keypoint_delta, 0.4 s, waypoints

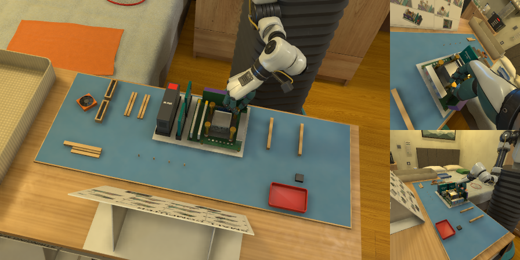R 183 1015 761, 1 100 -1, -94 0 -34, 7, tips 10 35 123, 24 55 124, 5 60 126, -10 43 55, -22 42 51. Base. Camera 1113, 4 83 55, 100 -5 0

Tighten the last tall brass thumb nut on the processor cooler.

R499500500495500496507500505t512521492i497492497m500485492r500500500l500500500 B500500500
